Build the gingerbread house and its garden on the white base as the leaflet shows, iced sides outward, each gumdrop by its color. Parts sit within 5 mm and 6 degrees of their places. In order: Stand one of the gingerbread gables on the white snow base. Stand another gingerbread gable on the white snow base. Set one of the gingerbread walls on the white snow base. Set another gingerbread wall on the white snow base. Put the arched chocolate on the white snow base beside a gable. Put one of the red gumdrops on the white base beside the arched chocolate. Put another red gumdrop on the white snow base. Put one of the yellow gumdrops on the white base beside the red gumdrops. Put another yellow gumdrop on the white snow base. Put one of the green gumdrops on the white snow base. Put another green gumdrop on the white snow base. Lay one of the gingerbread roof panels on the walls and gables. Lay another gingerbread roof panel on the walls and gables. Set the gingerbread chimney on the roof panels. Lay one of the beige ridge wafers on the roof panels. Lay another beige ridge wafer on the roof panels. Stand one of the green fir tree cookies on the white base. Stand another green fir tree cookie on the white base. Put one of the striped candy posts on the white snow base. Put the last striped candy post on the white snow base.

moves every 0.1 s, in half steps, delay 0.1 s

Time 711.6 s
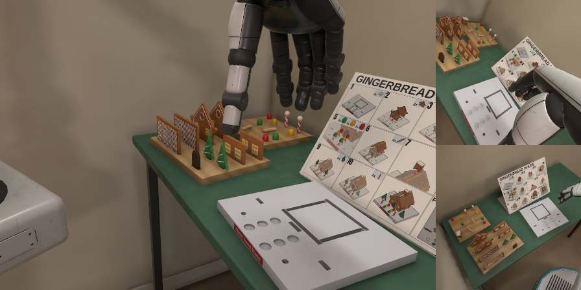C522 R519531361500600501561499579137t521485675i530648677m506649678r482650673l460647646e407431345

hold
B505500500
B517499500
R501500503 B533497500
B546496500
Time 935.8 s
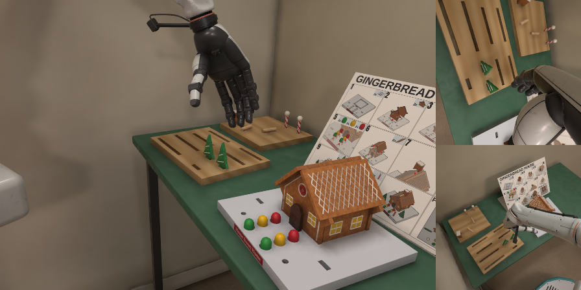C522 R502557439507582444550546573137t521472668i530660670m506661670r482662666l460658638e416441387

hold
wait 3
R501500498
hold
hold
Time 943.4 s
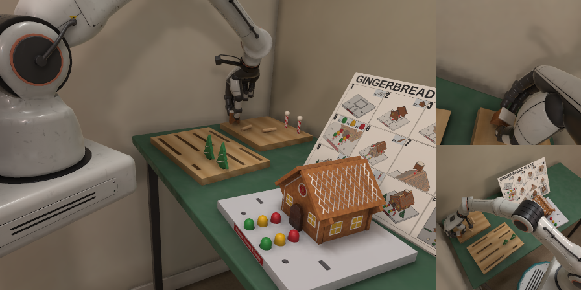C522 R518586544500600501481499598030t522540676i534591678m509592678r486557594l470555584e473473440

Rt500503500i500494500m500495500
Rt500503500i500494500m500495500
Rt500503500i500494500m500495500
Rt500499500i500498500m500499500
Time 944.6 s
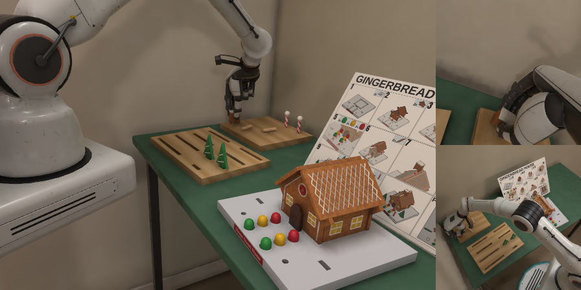C522 R518586544500600501481499598019t522545676i534585678m508585678r486557586l470557578e473473440

R501484498
R500468494500502500500r500501496l500501497
R505456474500508500500
R509450452500514500500
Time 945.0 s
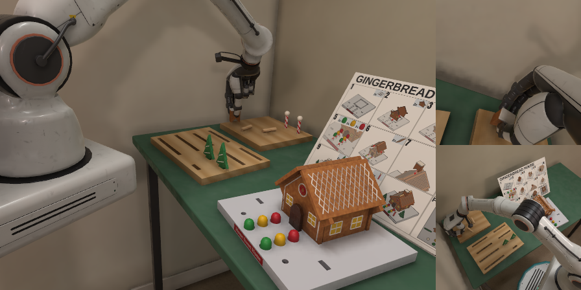C522 R519582543500600501483499598019t522544676i534585678m508585678r486558582l469559574e472469438

R515448431500520500500r499502498l500501498
R520452418500522500500
R521458410498524499500
R522462406497526501500
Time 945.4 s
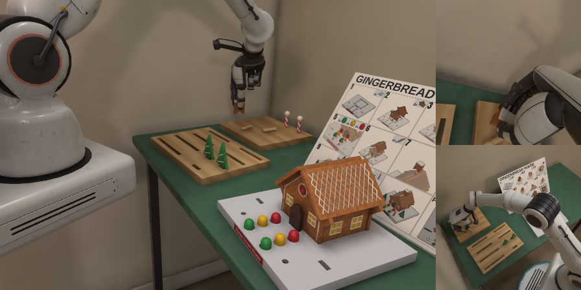C522 R523571528500600502498498600019t522544676i534584678m508585678r486560580l469560572e467454425

R523466404497526501500
R524468402498526499500
R521470403496528499500
R522470401496530500500
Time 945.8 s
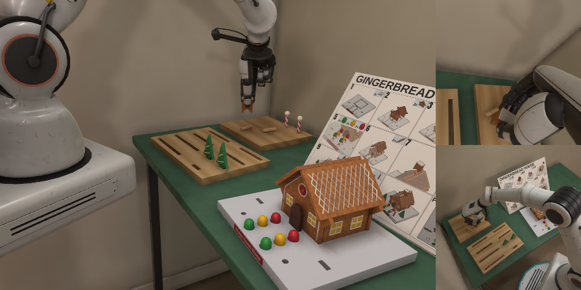C522 R528564507501600502519498598019t522544676i534584678m508585678r486560580l469560572e460444412

R522472401497530501500
R523474404498528499500
R524474402496530499500
R522476401496530500500
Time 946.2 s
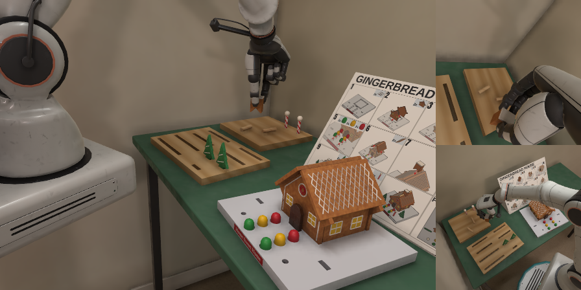C522 R533558486501600502541497591019t522544676i534584678m508585678r486560580l469560572e453437400

R523478400497530501500
R524478400498532499500
R524478400496532499500
R524480402496530500500
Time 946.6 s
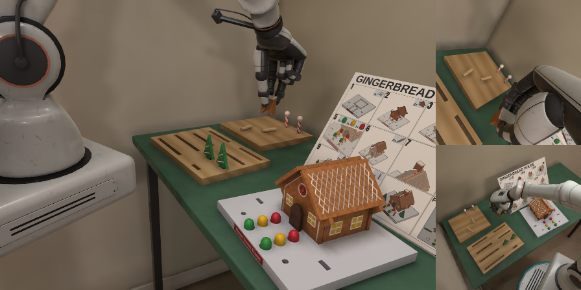C522 R539553465502600502561497579019t521544676i534584678m508585678r486560580l469560572e444433391

R524482402496528500500
R524484400496528499500
R523484400498528499500
R524484400497528501500
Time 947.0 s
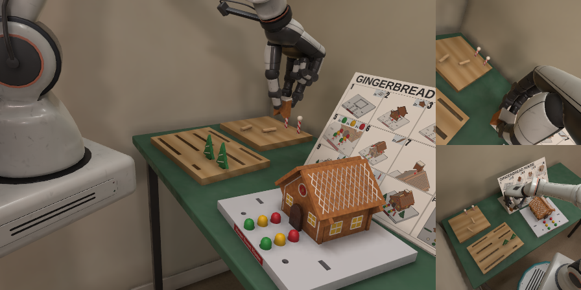C522 R543549446502600502576498566019t521544676i534584678m508585678r486560580l469560572e439432387

R525486398496528500500
R525488398496526500500
R523490398498524499500
R524494400498520499500
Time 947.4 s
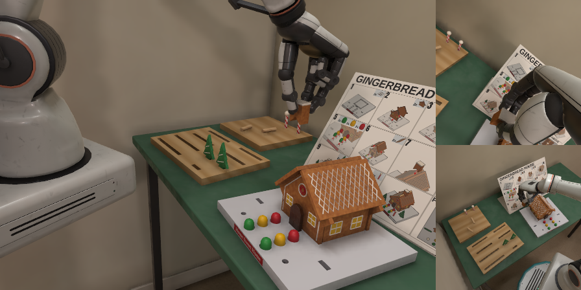C522 R550546421502600502589498546019t522544676i534584678m508585678r486560580l469560572e433431383

R523498404496516500500
R524502408496512500500
R520508418
R515516431
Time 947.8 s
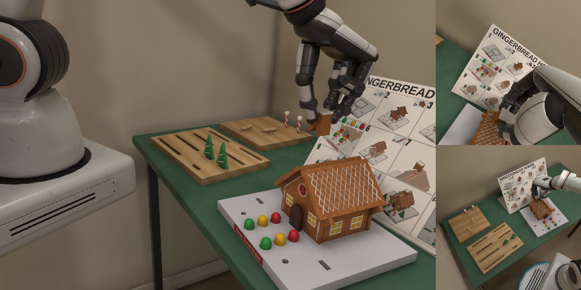C522 R555546401502600501593498537019t522544676i534584678m508585678r486560580l469560572e435431381

R512524451
R507530469
R504528484
R498524495
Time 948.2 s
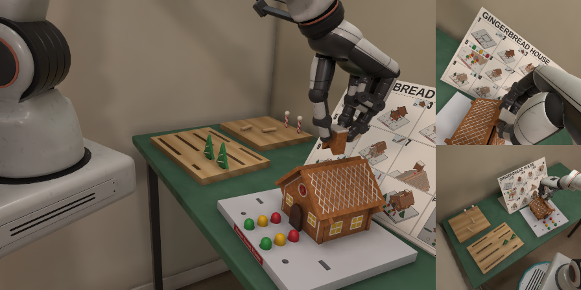C522 R557551391502600500593498537019t521544676i534584678m508585678r486560580l469560572e441432380

R497512501
hold
hold
hold
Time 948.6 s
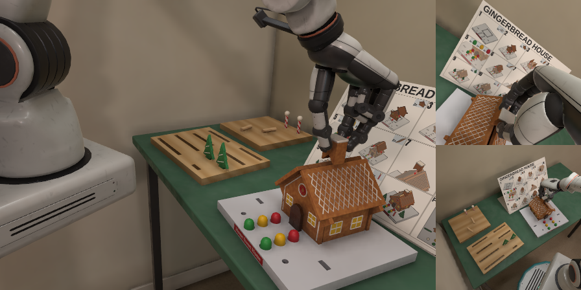C522 R557554391502600500593498537019t521544676i534584678m508585678r486560580l469560572e441432380

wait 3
R499500502
hold
hold
R498498499
hold
R500502500
R503506499
R501508498
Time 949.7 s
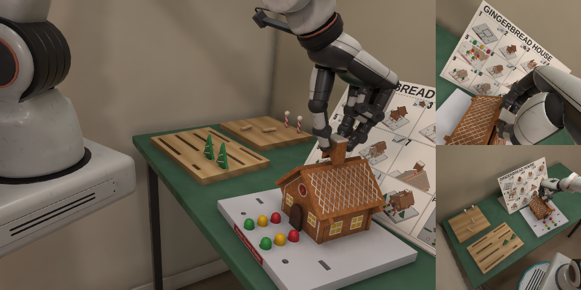C522 R557554391502600500593498537019t521544676i534584678m508585678r486560580l469560572e441432380

R498508499
R498506499
R500506500
hold
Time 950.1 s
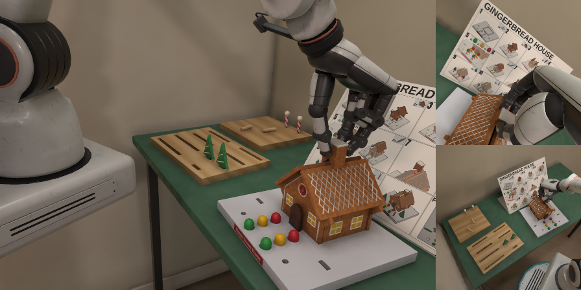C522 R557556391502600500593498537019t522544676i534584678m508585678r486560580l469560572e443433380

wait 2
Rt500506499i499496499m500497499
Rt500499500i500499500m500499500
Ri500501500m500501500
Rt500499500i500502500m500502500
Rt500499500i500503500m500503500
Rt500498500i500503500m500503500
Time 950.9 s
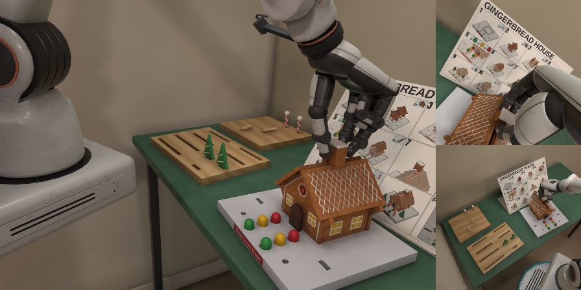C522 R557556391502600500593498537024t521542676i534587678m509587678r486560580l469560572e443433380

Rt500493500i500509500m500508500r500500504l501498504
Rt500495500r500498505l500498504
Rt500498500i500505500r500496506l501497508
Rr500498508l500499505
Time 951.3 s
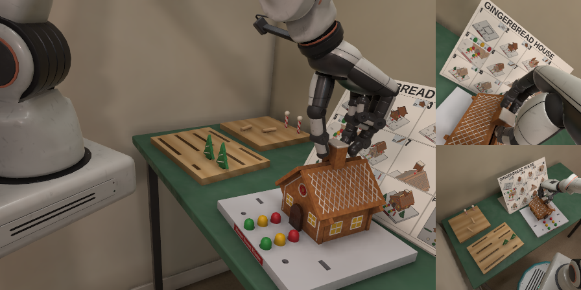C522 R557556391502600500593498537037t521537676i534595678m509595678r486558585l469557577e443433380

R497492501l500500505
R497480501r500501505l501500502
R499462504r500500503l501500502
R498448510r500500503l501500502
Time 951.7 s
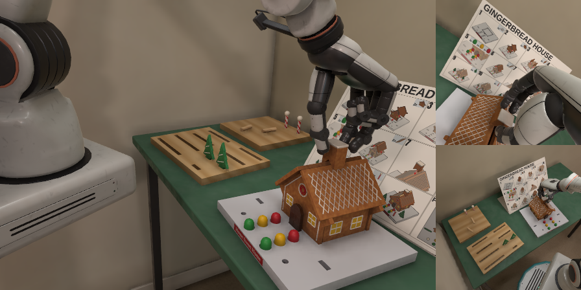C522 R557552391502600500593498537036t521538676i534595678m509595678r486557592l469557582e441432380

R497446531l500500502
R497456561498496499500l500499502
R496468580498490499500
R495478581498486499500l501499501
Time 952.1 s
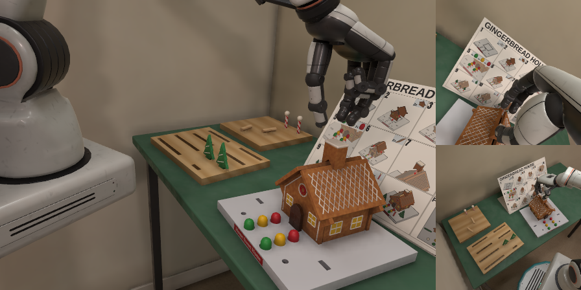C522 R557543403503600499592498540036t521538676i534595678m509595678r486557594l469556584e435431382

R494486573500484500500
R494492566502484501500
R497496554502488501500
R496500545502492501500
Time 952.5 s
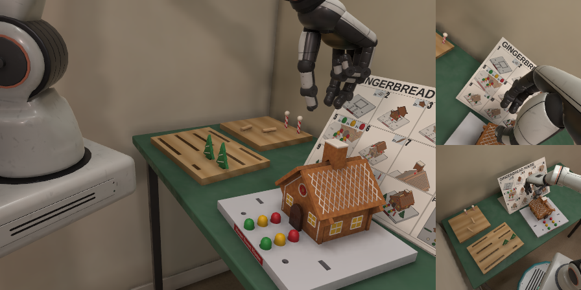C522 R556541418503600498587498549036t521538676i534595678m509595678r486557594l470556585e436431383

R496502535504496501500
R497502526
R498500516
hold
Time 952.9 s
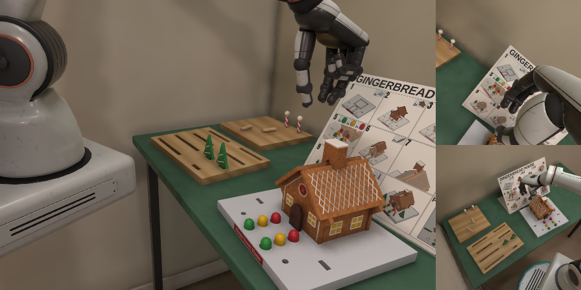C522 R555541424502600499586499551036t521538676i534595678m509595678r486557594l470556585e437432384

hold
hold
R498500499
Ri500501500
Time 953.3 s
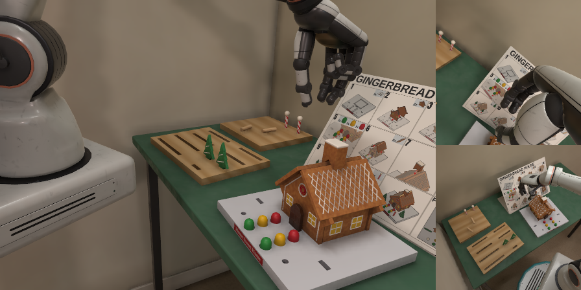C522 R555541424502600500586498551036t521538676i534595678m509595678r486557594l470556585e437432384

Rt500494502i499508502m500495497
Rt499479503i496525503m499477480
Rt500466502i492540501m499470456
Rt500456497i493542496m500475441
Rt501468496i492528494m501490452
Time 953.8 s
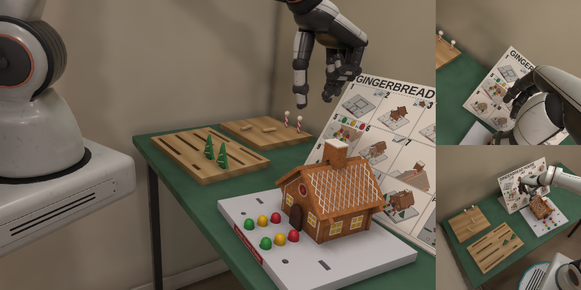C522 R555541424502600500586498551057t521518679i530620682m507572655r486557594l470556585e437432384

Rt501480496i495513496m501497477
Rm501499492
Rm500500496
hold
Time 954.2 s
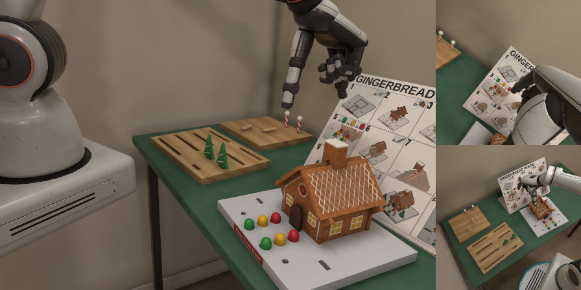C522 R555541424502600500586498551099t522485675i522649676m509561609r486557594l470556585e437432384

hold
hold
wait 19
R499502515t499510502i499489502
R500508530500498500500t499515502i499483502
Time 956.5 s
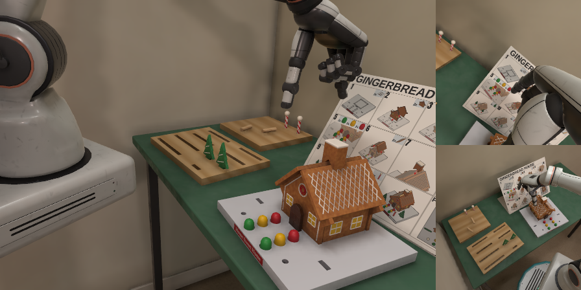C522 R555541425502600500586498551097t522486675i522646677m508562606r486557594l470556585e437432384

R499514549499492502500t500516501i500483501
R498518563500486500500t500511500i500487500
R498524580500478500500t500510500i500488500
R496528590502472501500t500512500i500487500
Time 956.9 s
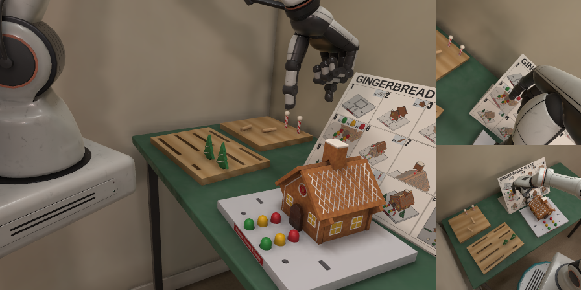C522 R555546438501600499580499560068t521504677i521625678m508562606r486557594l470556585e444433387

R496530597503468503500t500512500i500487499
R497530595503466503500t500510500i500488491
R496530597504462501500t500509498i501488483
R496532597504460501500t500509493i502489481
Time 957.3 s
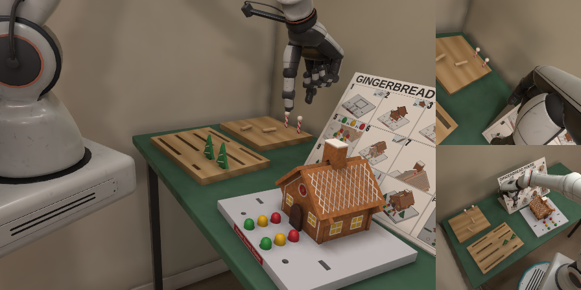C522 R554552457499600499565501576048t521516677i521609672m508562606r486557594l470556585e453436392

R495534594506458502500t500510485i502490488
R495534592506456502500t501508484i502490495
R495536592506456502500t500504491i501491499
R495538592506456500500t502507492i501494500
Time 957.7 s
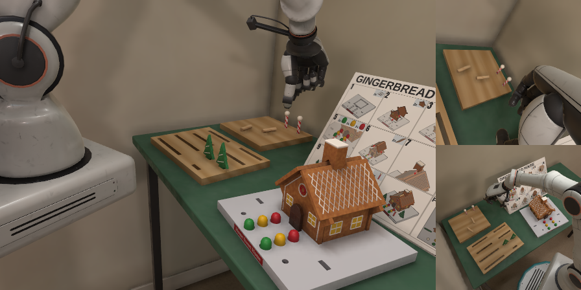C522 R553561480498600499533502594028t522529660i524594657m508562606r486557594l470556585e469446405

R494538592506454500500t502511495
R491540593504454500500t502510495i500498500
R490544590504454500500t501507498
R491546586504454500500
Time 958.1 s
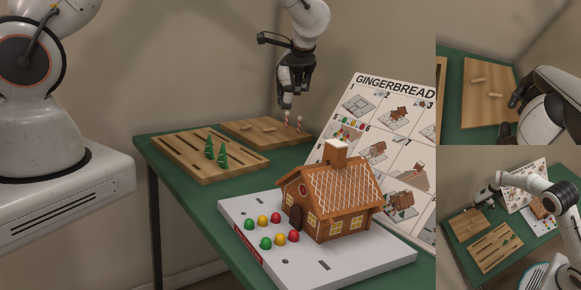C522 R551570501498600499499501600015t524540655i525591657m508562605r486557594l470556585e481460417

R491548580505456498500
R490548573505462498500t500497500
R490546562504466500500t500500499i500497499m500500499r500500499l500500499
R492544550503472499500t500500501i500499499m501500500r500499500l501500500
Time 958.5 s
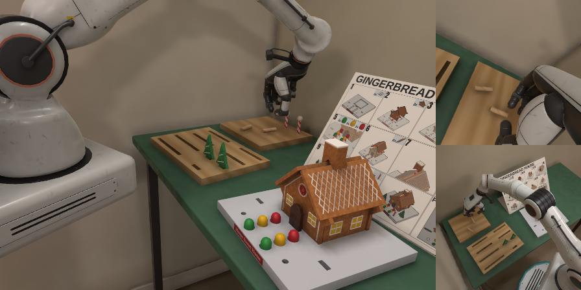C522 R549581517499600500468500595015t524540654i525591657m508561605r486557594l470556584e489479429

R493540536503478499500t500502500i500498499r500500499
R493536525503482499500t500502500i500501500m500501501r500500501l500500501
R496530511t500502500
R499520504
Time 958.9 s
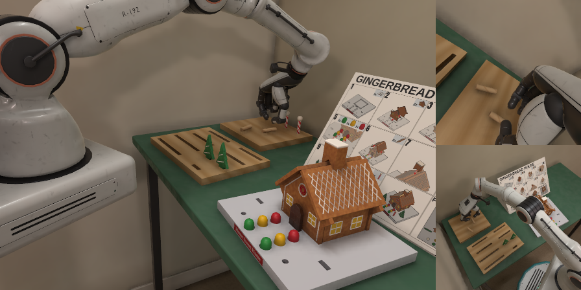C522 R548590523499600500456500590013t524542654i525591656m509562605r486557594l470556585e491492434

R500508500
R498502499r500500499
Ri500499500
hold
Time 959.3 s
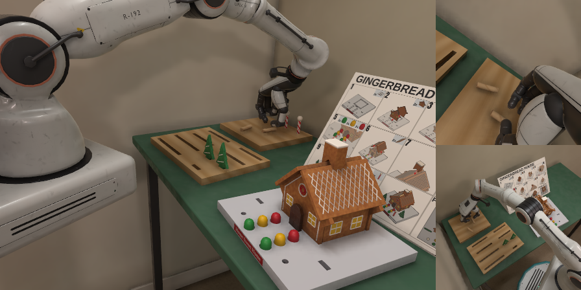C522 R548591523499600501456499590013t524543655i525591656m509562606r486557594l469556585e492492434

hold
hold
R499498497
R500498496
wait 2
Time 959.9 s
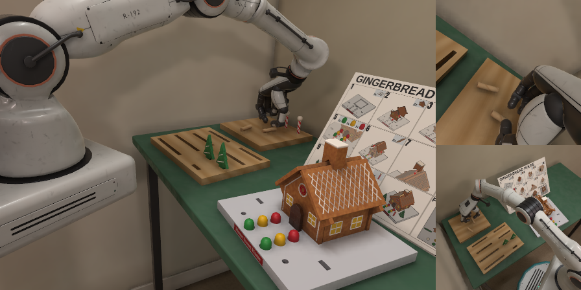C522 R548591523500600501456499590013t524543655i525591656m509562606r486557594l469556585e492492434

hold
R499508497
R500520496501502498500
R500524496
R499518497
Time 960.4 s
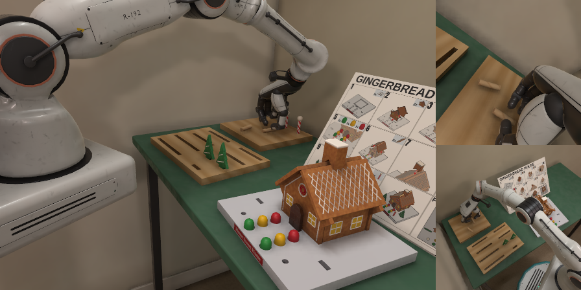C522 R548594523500600501457499590013t524543655i525591656m509562606r486557594l469556585e492493434

R499512497
R500506500
hold
hold
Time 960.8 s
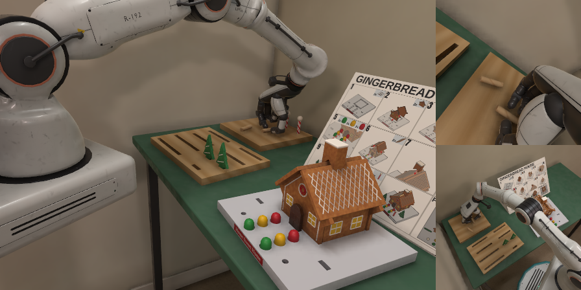C522 R548597523500600501457499590013t524543655i525591656m509562606r486557594l469556585e492494434

hold
R499498497
R497500497500502500500
R497502497
R499502497
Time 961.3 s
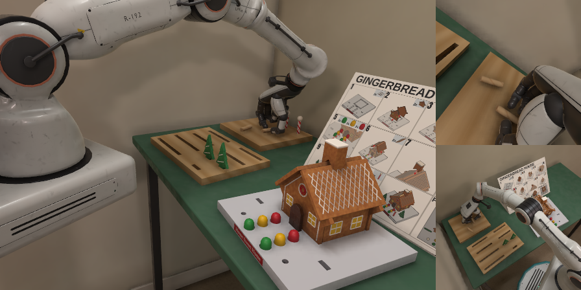C522 R548597522500600501458499591013t524543655i525591656m509562606r486557594l469556585e492494434

R501502498
R499504497
R498498499
hold
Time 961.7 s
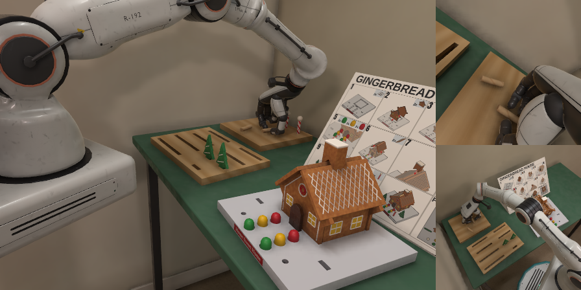C522 R548597522500600501458499591012t524543655i525590656m509562606r486557594l469556585e492494434

hold
R499498497
Ri499500501
hold
Rt500504500i500496500
Rt500505500i501495500
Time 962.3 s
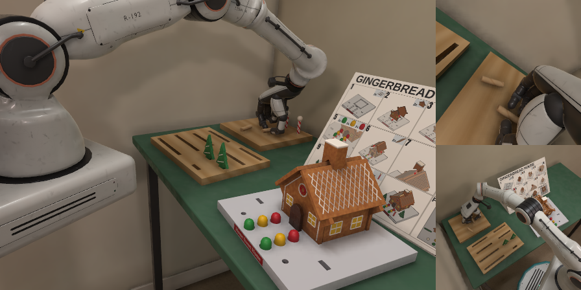C522 R548597522500600501458499591012t524543655i525590657m509562605r486557594l469556585e492494434

Ri500499500
Rt500503500
Rt500502500
Rt500502500
Rt500503500
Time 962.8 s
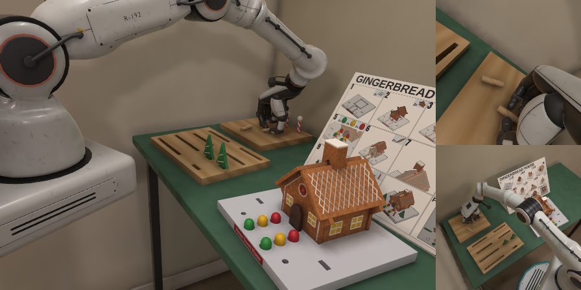C522 R548597522500600501458499591005t525549655i525588656m509562606r486557594l469556585e492494434

Rt500503500
Rt500503500
Rt500503500
Rt500503500
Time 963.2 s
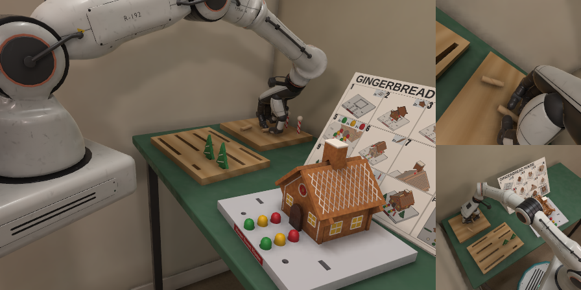C522 R548597522500600501458499591002t525552655i525588656m509562606r486557594l469556585e492494434

Rt500503500
Rt500503500
Rt500503500
hold
Rt500499499i500499500
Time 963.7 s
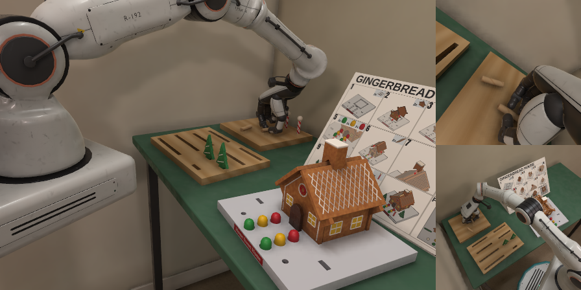C522 R548597522500600501458499591000t525556655i525589657m509562606r486557594l469556585e492494434

Rt500501498i501496499m500500497r500500498l501500498
Rt500503497i501494498m500499495r500500496l501501496
Rr500500496
Rm500500495r500500496l501501496
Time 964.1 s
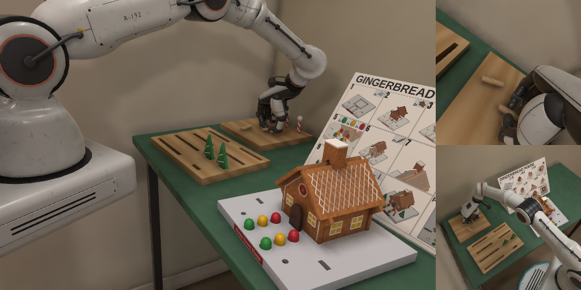C522 R548597522500600501458499591000t525556654i525586656m509562602r486557591l470556582e492494434

Rm500500495r500500496l501501497
Rr500500496l501501497
Rm500500496r500501496l500501497
Rt501503499m500500496r500501496l500500497
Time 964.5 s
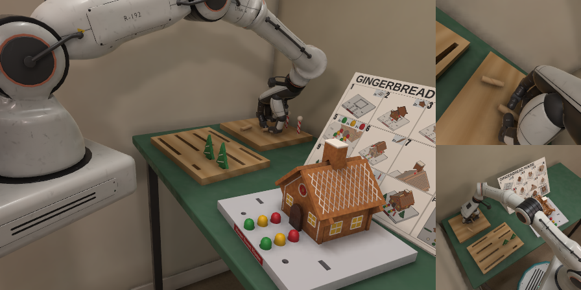C522 R548597522500600501458499591000t524556654i525586656m509562596r486557586l470557578e492494434

R498492499m500500496r500501496l500501497
R498478499m500500496r500501496l500501497
R499458497500502500500
R500438494499510502500m500502498r499502498l500501498
